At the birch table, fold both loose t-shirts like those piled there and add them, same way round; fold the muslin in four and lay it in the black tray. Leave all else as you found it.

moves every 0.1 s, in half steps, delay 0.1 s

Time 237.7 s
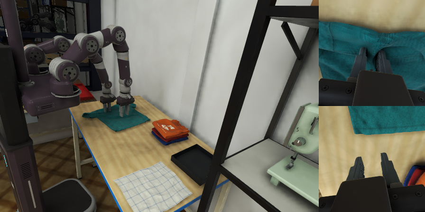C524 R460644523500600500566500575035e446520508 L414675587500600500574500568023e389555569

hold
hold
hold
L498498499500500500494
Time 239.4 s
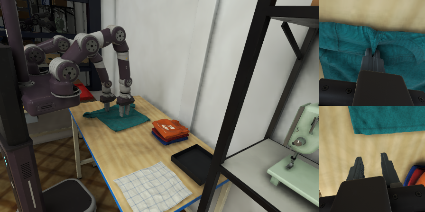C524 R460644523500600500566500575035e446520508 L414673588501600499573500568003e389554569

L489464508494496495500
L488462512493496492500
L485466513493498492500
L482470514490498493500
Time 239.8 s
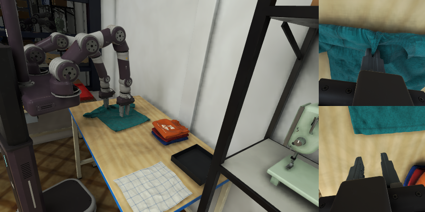C524 R460644523500600500566500575035e446520508 L412666590506600495571499570003e385547572

L478472518491498491500
L476472522490500489500
L474474523489502490500
L473478525489500490500
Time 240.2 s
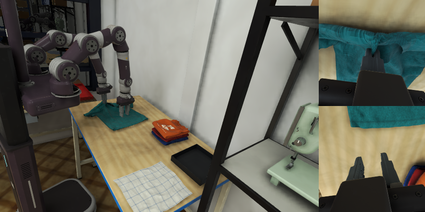C524 R460644523500600500566500575035e446520508 L408660594513598487571500570003e378542576

L473484525489500490500
L471492524489500490500
L472502522488500488500
L474508523488500488500
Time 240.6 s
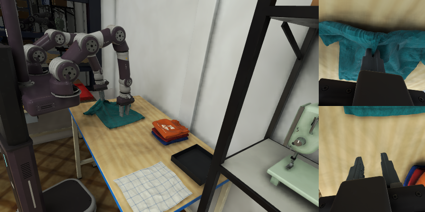C524 R460644523500600500566500575035e446520508 L402657600521595479571500570003e370542582

L474514523488500488500
L474518523488500488500
L477520520488500488500
L479522517488500488500
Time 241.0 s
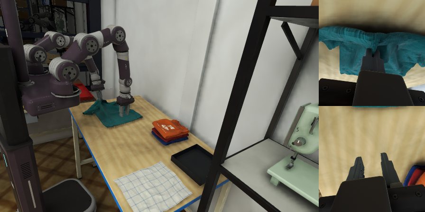C524 R460644523500600500566500575035e446520508 L397661605530590469571500570003e362549589

L480526515490500489500
L483528512490498489500
L487528509492498489500
L490526506493500492500
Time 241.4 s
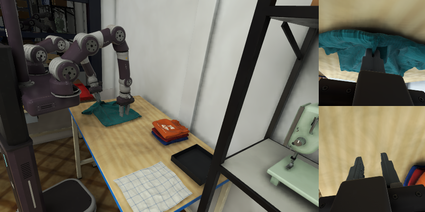C524 R460644523500600500566500575035e446520508 L393667609538584462571500570003e356560594

L494520504494500495500
L496510503497500496500
L496504498
hold
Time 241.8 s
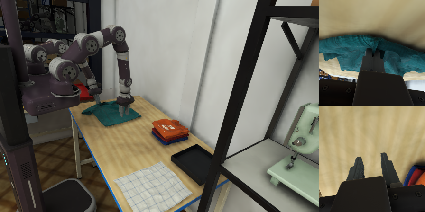C524 R460644523500600500566500575035e446520508 L392671610541581458571500570003e353569595

hold
hold
L501498498500500500510
L501498498500500500509
hold
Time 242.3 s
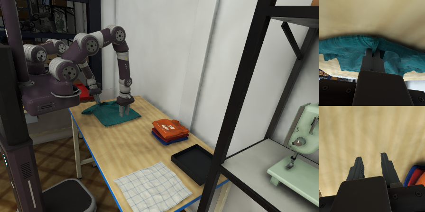C524 R460644523500600500566500575035e446520508 L392671610541581458571500570005e353569595

hold
L499498497500500500508
hold
hold
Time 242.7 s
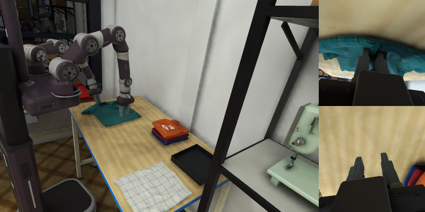C524 R460644523500600500566500575035e446520508 L392671610541581458571500570020e353569595

hold
L498494499504500502500
L497486501507500508500
L496476503512500512500
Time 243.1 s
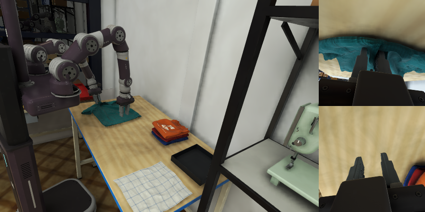C524 R460644523500600500566500575035e446520508 L392671610540582460571500570020e353568595

L493468506515500514500
L495460506516500517504
L496452505518500518500
L499444497518500518504
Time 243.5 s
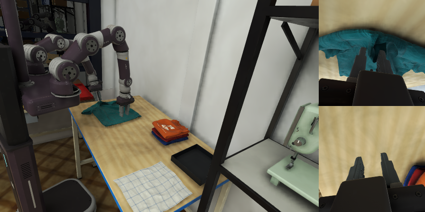C524 R460644523500600500566500575035e446520508 L391663612530591470571500570024e357556593

L505438489519500520500
L508450488515500516500
L505474494507500508500
hold
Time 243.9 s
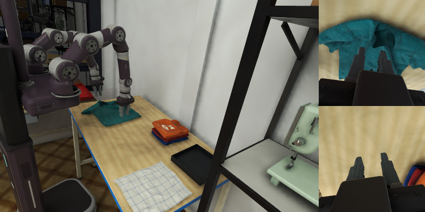C524 R460644523500600500566500575035e446520508 L391652610519597482571499570028e361539587

hold
hold
R500498500500502500500 L499498493500502500500
R502500501500504500500 L501498489500506500500
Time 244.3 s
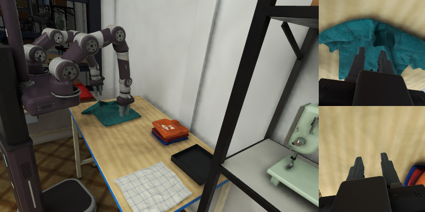C524 R460644523500600500566500575035e446520508 L391652611518597482571500570028e362539587

R503500504500508500500 L503498484500510500500
R503500508503514499500 L506498478502514501500
R505502513503520499500 L507500472504518500500
R507504514502522501500 L507500466505524498500
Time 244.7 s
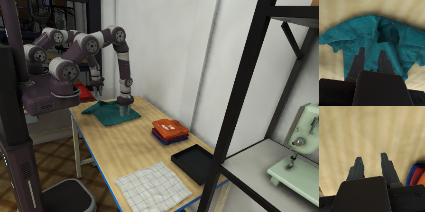C524 R460644525500600501572499569035e446520509 L392652607516597481577499564028e363538585

R508504515502526501500 L510500460503528499500
R509504518503528499500 L512498457503528499500
R510504520501528498500 L512500457504530500500
R508504520503528499500 L512500457505530498500
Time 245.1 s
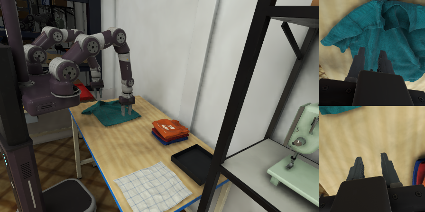C524 R463646529501600502585499553035e446522510 L395653598513597481589497546028e367536581

R507504519503530499500 L512500457504530497500
R508504520503530499500 L512500457504530500503
R508504520502528501500 L512500457504530500500
R510504520503528499500 L512500457503530499500
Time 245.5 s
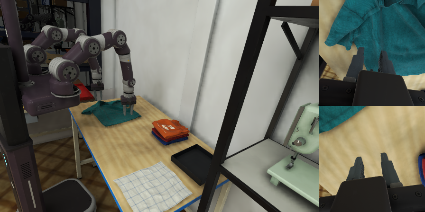C524 R465647534501600503595498532035e446525512 L398653589510598482597495524031e371534576

R511504519503528499500 L512500457503530499500
R509504518503528499500 L511500459505530498500
R507504519503528499500 L511498459505528498500
R508502520503528499500 L511498459504528500500
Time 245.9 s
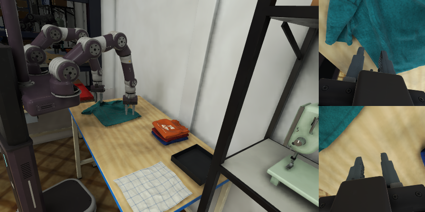C524 R467648538502600504599497511035e447527514 L400653580507598484600493500031e375533570

R508504520502530501500 L512500457503530499500
R510504520502530501500 L512500457504530497500
R508504520503528499500 L511500459505530498500
R507504519501528498500 L511500459504530500500
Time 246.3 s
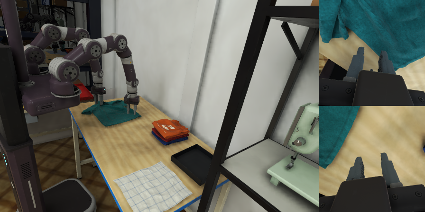C524 R470650543503600505599498488035e447530515 L403654571504599486597493477031e379532564

R508504520501528498500 L512500457503530499500
R508504520503528499500 L512500457503530499500
R510502520503528499500 L511500459505530498500
R509504518503528499500 L511500459505530498500
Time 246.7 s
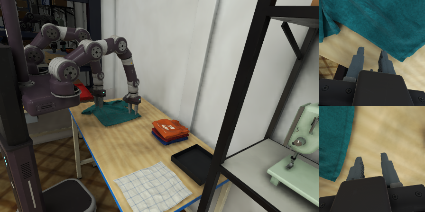C524 R472651548505600505594497466035e447533517 L406654561502599489589494455031e384531557

R509504518503530499500 L511500459504530500500
R508504520503530499500e498510504 L513500459503530499503e523498471
R508504521503528499500 L513500459503530499500
R508504520503528499500 L511500459505528498500
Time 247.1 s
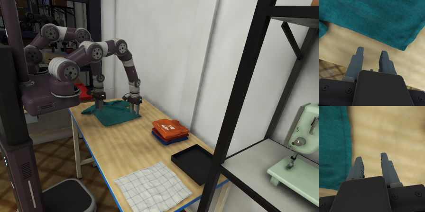C524 R474652552506600505584498446035e447536519 L409654552500600492576495435034e388531549

R508504520503528499500 L512498457505528498500
R508502520503528499500 L512498457503530499500
R508504520503528499500 L513500459503530499500
R508504520503528499500 L513500459504530497500
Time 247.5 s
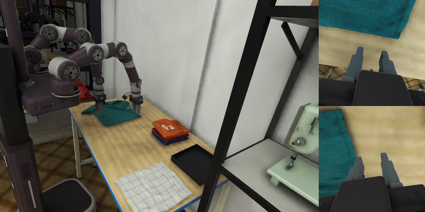C524 R477653557508600505570499429035e447540521 L411655543499600496559497419034e391530541

R507504517502528501500 L510500460504528497500
R506502516502524501500 L508500464504526500500
R505502513501520498500 L509500471503520499500
R504500511501516498500 L506498478503516499500
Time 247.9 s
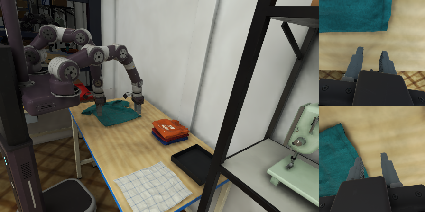C524 R479655561508600505554500416035e447544522 L414655535499600499541499409034e393531533

R501500507501510498500 L502498486503510499500
L500498491500506500500
R499498502500502500500 L500500496
hold
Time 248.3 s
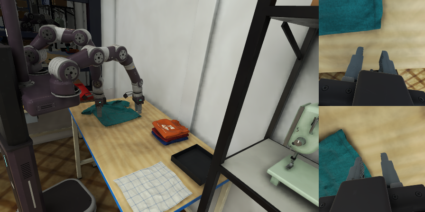C524 R479655562509599505549499413035e446545523 L415655533500600500534500406034e394531530

L498498499
hold
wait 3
L496500500
hold
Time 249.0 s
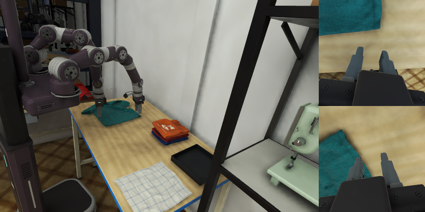C524 R480655562509599504548499412035e446546523 L415655532500600500534500406034e394531530

hold
hold
B501497505
L498498499 B503487518
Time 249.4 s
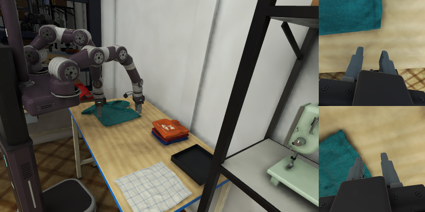C524 R479655562509599504549499413035e446546523 L415655533500600500534500406034e394531530

B507474535
B510463550
B512458558
B513457559
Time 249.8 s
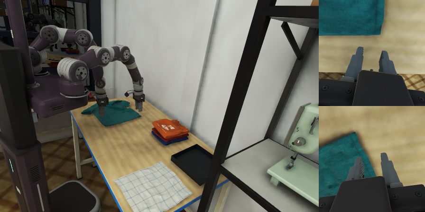C524 R480655571509599505559499419035e451546527 L419655534500600500546500411034e399531530

B512461553
B508470541
R491496500 B504484524
hold
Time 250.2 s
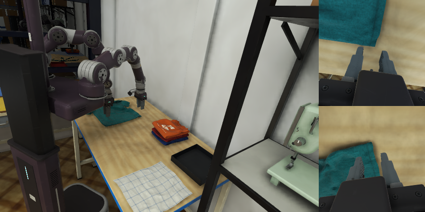C524 R481656583507600507570500429035e459546536 L427655537499600500558500419034e407531529

hold
hold
hold
hold
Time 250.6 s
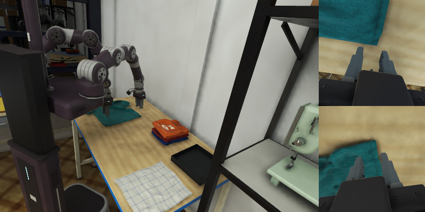C524 R479655583508599507570499429035e459545536 L425655537500600500558500419034e407531529

hold
hold
hold
R499512502499502502500 L493514497
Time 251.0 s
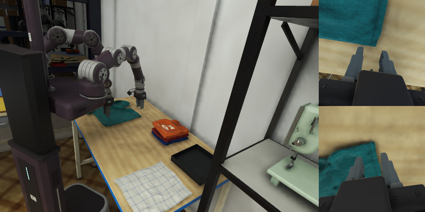C524 R480655583507600507570500429035e459546536 L426655537500600500558500419034e407531529

R503530504 L494532493500498500503
R503544504496504503500 L496542494501496498500
R503548504496504505500 L494548493501494498500
R500550500 L494550495
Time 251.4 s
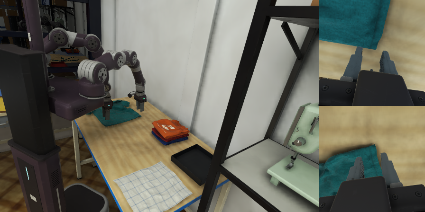C524 R481663584505600504568499427035e460553537 L425663536500600500560500420037e409536530

R498548499499502502500 L496548498
R498542499 L498542499
R498534499 L498534499
R497518496 L498520499
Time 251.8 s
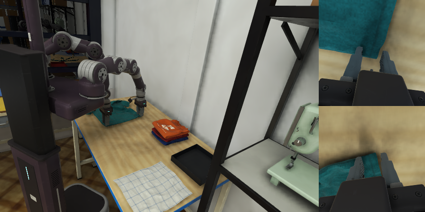C524 R481673584504600503568500426035e461565537 L425673536500600500561500421037e411546530

hold
R498496499
hold
R498498499
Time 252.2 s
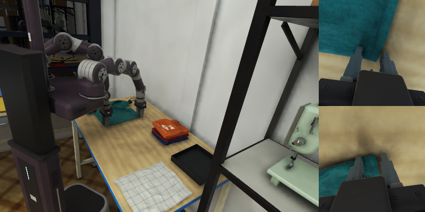C524 R481675584504600503568500426035e461568537 L425675536500600500561500421037e411549531

R498502499 L498502499
R498506499 L498506499
R498506499 L498506499
L498504499500500500497
